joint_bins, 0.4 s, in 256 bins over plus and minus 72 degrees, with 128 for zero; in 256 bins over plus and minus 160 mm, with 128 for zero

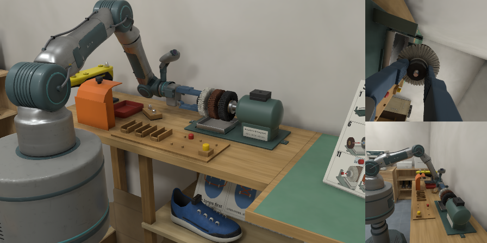R joints -18 65 85 -80 96 -121, 638 -60 107, 11 -99 0, 3 0 100, 41. Torso joints 161. Base. Camera -480 -954 569, 70 62 -37, 65 -76 -3

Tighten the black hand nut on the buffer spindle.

128 127 130 128 128 155 96 128 128 128 128
